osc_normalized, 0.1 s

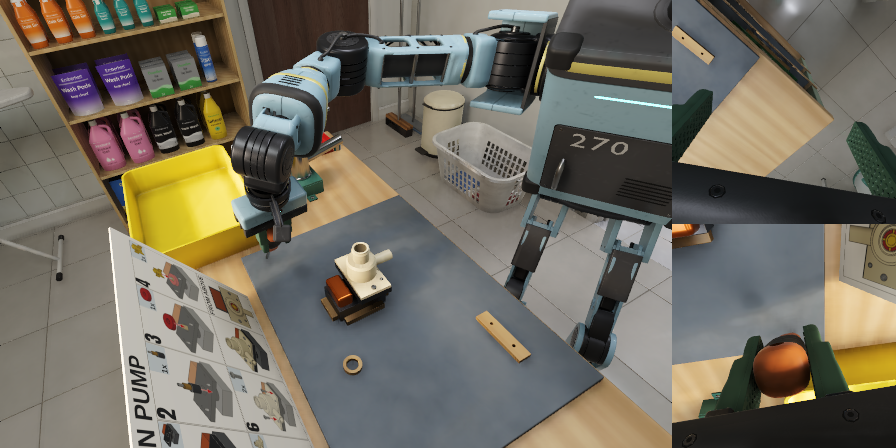R 556 -491 140, -10 -22 -97, 90 -43 0, 32. L 418 112 359, 0 0 -100, 0 100 0, 110. Base. Camera 909 -84 620, -60 -45 -66, -54 84 -8

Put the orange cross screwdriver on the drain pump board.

[0.033, 0.070, -0.080, 0.097, -0.045, -0.008, 0.48, 0.000, 0.000, 0.000, 0.000, 0.000, 0.000, -1.00, 0.000, 0.000, 0.000]
